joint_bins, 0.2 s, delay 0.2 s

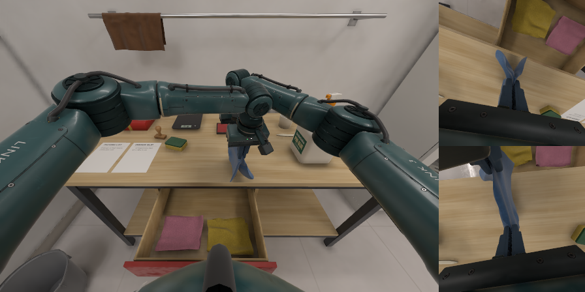R joints 91 6 -82 49 86 -97 -146, 594 -58 889, 0 0 -100, -14 99 0, 3. L joints 103 -1 -98 78 92 -84 85, 485 -75 891, 22 4 -97, -12 99 1, 3. Torso joints 276. Base. Head 0 38. Camera 116 0 1216, 79 0 -62, 0 -100 0

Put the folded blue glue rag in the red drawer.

128 131 130 134 128 127 142 8 128 133 129 137 127 130 122 8 128 128 128 128 128 128
